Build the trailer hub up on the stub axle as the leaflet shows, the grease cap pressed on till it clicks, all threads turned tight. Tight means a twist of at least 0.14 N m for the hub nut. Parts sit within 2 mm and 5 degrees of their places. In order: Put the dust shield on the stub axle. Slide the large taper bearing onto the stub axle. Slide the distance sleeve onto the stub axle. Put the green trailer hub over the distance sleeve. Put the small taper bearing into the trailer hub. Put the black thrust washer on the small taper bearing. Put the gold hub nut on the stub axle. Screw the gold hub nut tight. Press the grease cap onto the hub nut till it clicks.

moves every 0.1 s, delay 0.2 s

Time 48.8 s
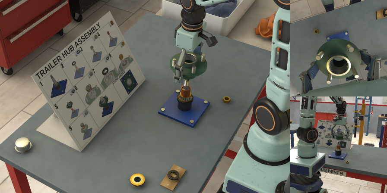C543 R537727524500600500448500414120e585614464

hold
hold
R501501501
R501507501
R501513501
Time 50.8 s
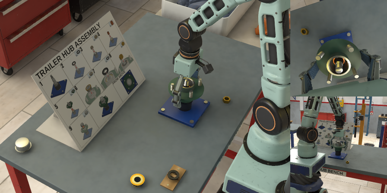C543 R537752523500600500448500415120e577618477

hold
R500496500
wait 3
R500500500500500500513
hold
R500500500500500500500
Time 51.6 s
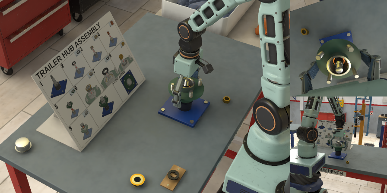C543 R537752523500600500448500415120e577618478

hold
hold
hold
R501491499
R501481499
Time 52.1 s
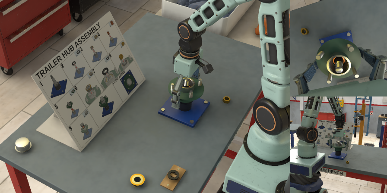C543 R537752523500600500448500415135e577618478

R500471500
R499464500
R500463500
R500467500
R500474500
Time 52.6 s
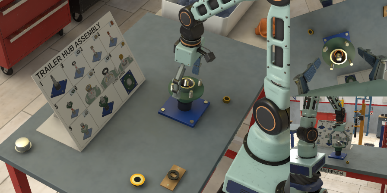C543 R537738523499600500448500415135e582615470

R500482500
R500491500
hold
hold
R500500500
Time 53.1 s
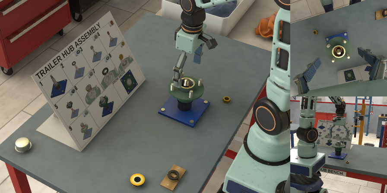C543 R537727523500600500448500415135e586614463

hold
B498503500
B494507500
B489512500
B484517499
B480522499
